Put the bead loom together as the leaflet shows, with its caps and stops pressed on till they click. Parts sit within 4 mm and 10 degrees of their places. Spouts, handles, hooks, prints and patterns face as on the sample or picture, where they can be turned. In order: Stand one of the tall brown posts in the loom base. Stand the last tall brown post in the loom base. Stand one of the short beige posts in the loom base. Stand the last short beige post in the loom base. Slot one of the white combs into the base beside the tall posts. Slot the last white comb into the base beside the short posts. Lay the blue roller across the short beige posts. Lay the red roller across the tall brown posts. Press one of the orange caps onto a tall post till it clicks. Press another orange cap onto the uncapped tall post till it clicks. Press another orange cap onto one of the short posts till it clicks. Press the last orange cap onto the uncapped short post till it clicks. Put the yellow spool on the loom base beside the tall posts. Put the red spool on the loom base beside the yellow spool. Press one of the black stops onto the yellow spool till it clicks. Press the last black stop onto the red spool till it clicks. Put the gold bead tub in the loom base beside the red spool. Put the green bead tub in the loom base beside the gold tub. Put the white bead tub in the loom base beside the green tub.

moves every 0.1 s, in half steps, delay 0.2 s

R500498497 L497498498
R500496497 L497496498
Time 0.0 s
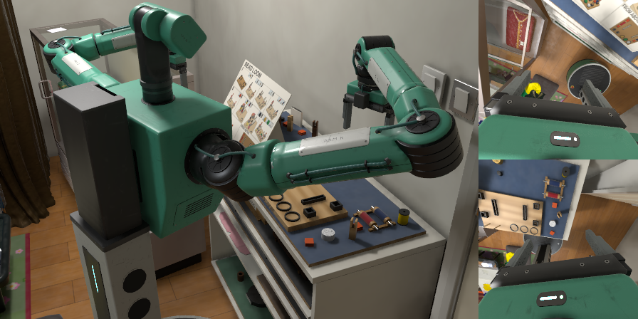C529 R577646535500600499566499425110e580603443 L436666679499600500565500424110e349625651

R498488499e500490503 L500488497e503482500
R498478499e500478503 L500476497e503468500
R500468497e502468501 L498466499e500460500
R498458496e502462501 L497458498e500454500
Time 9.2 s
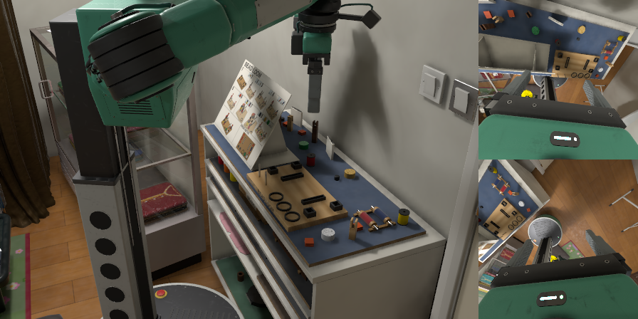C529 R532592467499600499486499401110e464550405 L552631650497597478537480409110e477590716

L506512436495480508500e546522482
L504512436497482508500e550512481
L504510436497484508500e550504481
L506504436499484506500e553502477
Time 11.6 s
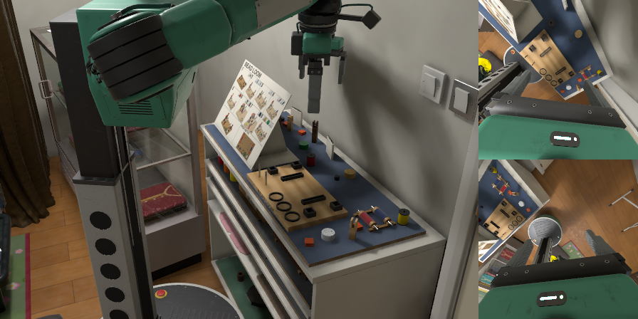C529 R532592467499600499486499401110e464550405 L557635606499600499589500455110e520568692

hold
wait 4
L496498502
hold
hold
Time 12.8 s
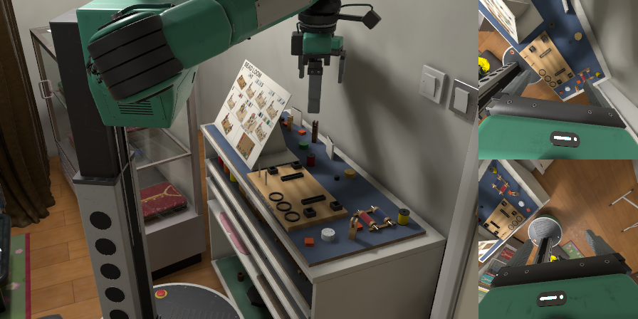C529 R532592467499600499486499401110e464550405 L557634607500600500590500457110e520565692

L500544556506500499474
L503558575506500497500e467526531
L505560587507502495500e458526534
L507556593507502495500e452530537
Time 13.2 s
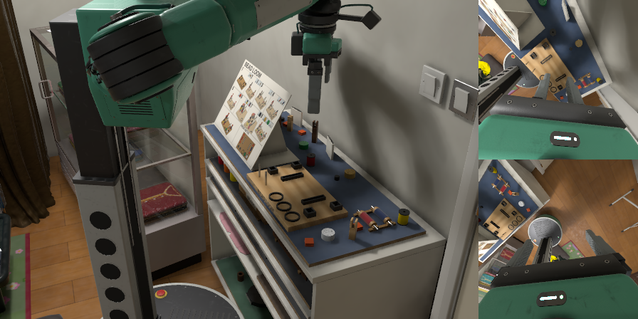C529 R532592467499600499486499401110e464550405 L557639615501600503590501457034e516568696

L509552595508500497500e454528534
L510550598508500497500e455524530
L513548596507500495500
L513550596507500495500
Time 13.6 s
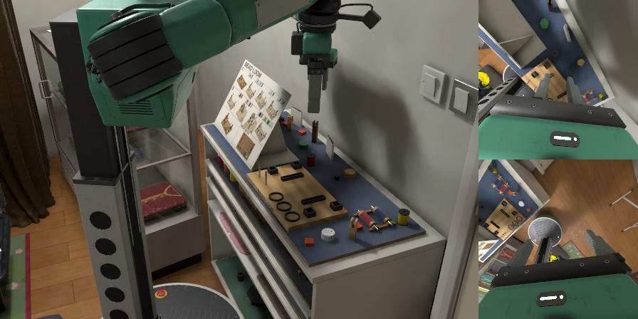C529 R532592467499600499486499401110e464550405 L559652634504600508590500456034e505575704

L513552594508498497500
L513556590506498497500
L514560586506500497500
L512568582506500497500
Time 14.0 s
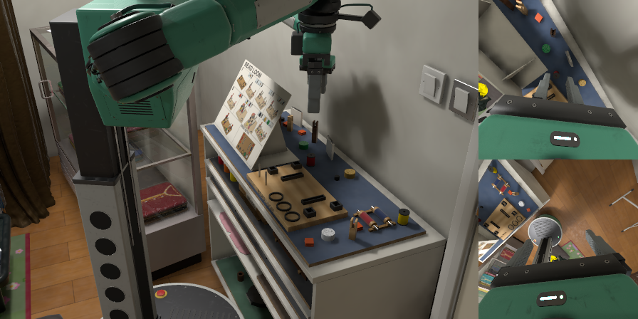C529 R532592467499600499486499401110e464550405 L563664656506599513590500456034e495580710

L511572573504500498500
L508578565504502498500
L505580551504502498500
L503566530
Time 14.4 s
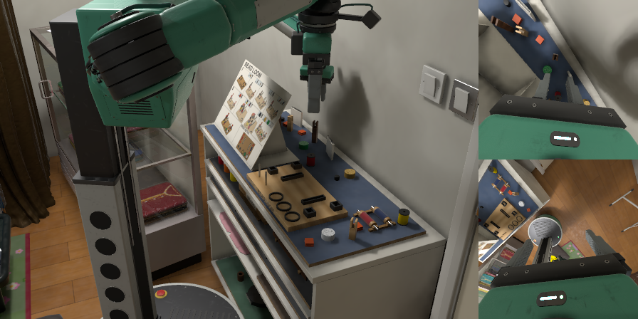C529 R532592467499600499486499401110e464550405 L566679674508598517590500457034e492584711

L501550514502500498500
L500534504
L498522500e509516495
L496512498
